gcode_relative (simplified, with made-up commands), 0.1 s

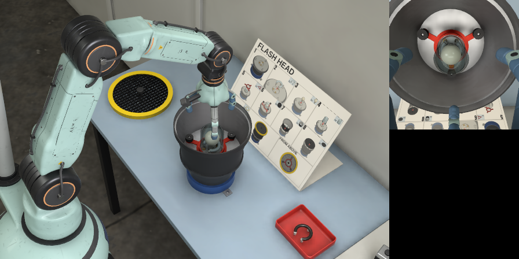R 454 -8 270, 2 2 -100, 49 87 3, 122, tips 0 -69 147, 60 35 147, -60 34 147. Base. Camera -181 -851 1408, 37 55 -75, 83 -56 0

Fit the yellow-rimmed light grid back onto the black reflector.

G91 G1 X0.4 Y16.4 Z3.0 A0.0 B0.0 C0.0 S105.7
M100 (thumb) 0.0 1.0 0.0
M100 (index) -1.6 -1.9 -0.1
M100 (middle) 2.8 -1.1 0.0
